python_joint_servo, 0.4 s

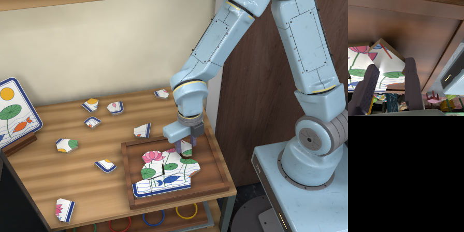R joints 64 29 58 131 -41 47 -107, 398 -88 908, -4 11 -99, -94 -34 0, 38. Torso joints 470. Base. Camera 568 486 1648, -14 -67 -73, -98 21 -1
arm.servo_j([1.121, 0.502, 1.018, 2.284, -0.715, 0.812, -1.875])
arm.gripper.move(0.038)
torso.move(0.470)
base.move(0.000, 0.000, 0.000)

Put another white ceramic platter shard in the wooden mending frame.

arm.servo_j([1.095, 0.508, 0.991, 2.288, -0.729, 0.795, -1.837])
arm.gripper.move(0.033)
